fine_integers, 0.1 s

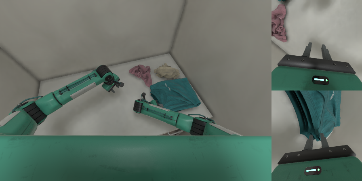R 498 -184 900, 24 -78 -58, 18 -55 82, 27. L 577 145 1029, 16 -12 -98, -77 60 -21, 36. Base. Head 0 57. Camera 126 1 1717, 54 0 -84, 0 -100 0
49768,-18384,89974,21634,3347,1678,2678,57723,14526,102923,-13306,27270,-2806,3617,0,0,0,16,10012

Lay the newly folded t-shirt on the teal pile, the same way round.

49159,-16521,90697,21642,3338,1699,2978,57713,14555,102921,-13305,27268,-2830,3617,-13,3,3,22,10010
